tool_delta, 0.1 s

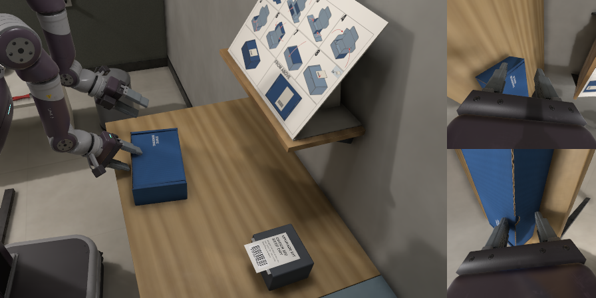R -240 787 758, 63 69 36, -60 72 -34, 56. L -229 700 899, 81 58 9, 59 -79 -20, 58. Base. Camera 846, 4 69 72, 100 -5 0

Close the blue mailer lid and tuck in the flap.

R500494492499500500499 L500500501 B500500500
